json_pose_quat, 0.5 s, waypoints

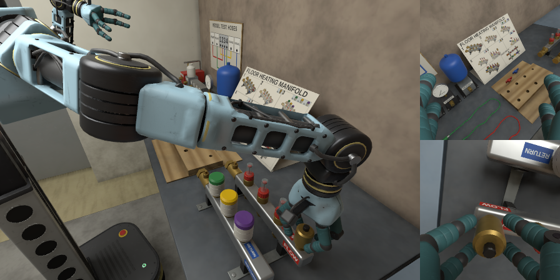R 333 -701 114, 0 0 -100, 11 99 0, 27, tips 18 -22 131, 19 22 131, -19 21 131, -19 -22 131. L 398 154 449, 54 -72 -44, -84 -49 -24, 112, tips 19 66 131, 19 -66 131, -19 -66 131, -19 66 131. Base. Camera 24 -773 514, 56 63 -54, 73 -68 -4
{"right": {"position": [0.333, -0.701, 0.114], "rotation": [0.001, -0.055, -0.999, -0.002], "gripper": 0.027, "thumb": [0.018, -0.022, 0.131], "index": [0.019, 0.022, 0.131], "middle": [-0.019, 0.021, 0.131], "ring": [-0.019, -0.022, 0.131]}, "left": {"position": [0.398, 0.154, 0.449], "rotation": [0.171, 0.702, -0.475, 0.503], "gripper": 0.112, "thumb": [0.019, 0.066, 0.131], "index": [0.019, -0.066, 0.131], "middle": [-0.019, -0.066, 0.131], "ring": [-0.019, 0.066, 0.131]}, "base": [0.000, 0.000, 0.000]}

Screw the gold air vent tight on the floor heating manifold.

{"right": {"position": [0.333, -0.700, 0.113], "rotation": [0.003, 0.345, -0.939, -0.003], "gripper": 0.028, "thumb": [0.019, -0.022, 0.131]}}
